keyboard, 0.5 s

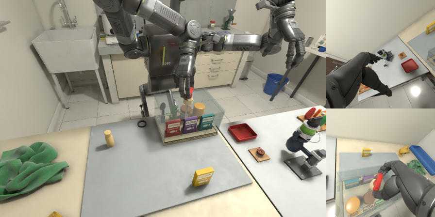R 113 339 524, 20 97 -9, -42 0 -91, 59, tips 14 8 124, 24 82 125, 6 82 125, -11 43 56, -22 42 51. L 446 225 586, 0 100 0, -31 0 95, 96, tips 15 12 123, 21 -106 124, 4 -106 125, -13 -107 122, -28 -104 102. Base. Camera 550, 2 64 77, 100 -2 0

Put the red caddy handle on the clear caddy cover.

R> a1 e2 z2 thumb -1 -20 2 index 1 10 1 middle 0 11 2
